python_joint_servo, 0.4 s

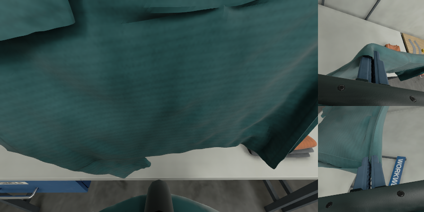R joints 122 75 -51 99 139 -94 80, 294 -277 1508, 38 78 -50, 14 48 86, 4. L joints 126 74 -44 120 115 -96 -121, 283 254 1485, 77 -42 -48, -28 -90 35, 3. Torso joints 500. Base. Head 0 42. Camera 113 0 1435, 74 0 -67, 0 -100 0
right.servo_j([2.126, 1.303, -0.896, 1.719, 2.424, -1.644, 1.390])
right.gripper.move(0.004)
left.servo_j([2.202, 1.292, -0.771, 2.102, 2.008, -1.667, -2.116])
left.gripper.move(0.003)
torso.move(0.500)
base.move(0.000, 0.000, 0.000)
head.move(0.000, 0.731)

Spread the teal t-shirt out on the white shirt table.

right.servo_j([2.129, 1.308, -0.890, 1.726, 2.430, -1.647, 1.396])
left.servo_j([2.210, 1.293, -0.763, 2.106, 2.019, -1.677, -2.107])
left.gripper.move(0.005)
head.move(0.000, 0.729)
